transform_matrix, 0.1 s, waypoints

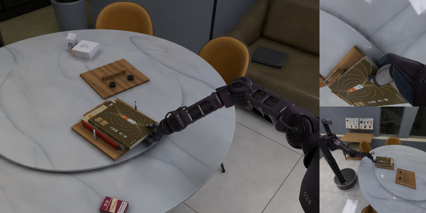R 436 -619 64, 63 -76 -19, -12 15 -98, 6, tips 12 33 104, 18 52 106, 4 52 105, -11 53 103, -25 53 93. Base. Camera 639 389 1020, -19 -75 -63, -97 23 2
matrix: -0.770 -0.124 0.626 0.436 -0.638 0.146 -0.756 -0.619 0.003 -0.981 -0.192 0.064; gripper: 0.006; thumb: 0.012 0.033 0.104; index: 0.018 0.052 0.106; middle: 0.004 0.052 0.105; ring: -0.011 0.053 0.103; little: -0.025 0.053 0.093
base: 0.000 0.000 0.000

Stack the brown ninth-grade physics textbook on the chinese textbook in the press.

matrix: -0.770 -0.136 0.623 0.436 -0.638 0.168 -0.751 -0.619 -0.002 -0.976 -0.216 0.064; gripper: 0.000; thumb: 0.012 0.032 0.104; index: 0.018 0.051 0.106; middle: 0.004 0.051 0.105; ring: -0.010 0.053 0.103; little: -0.026 0.053 0.093
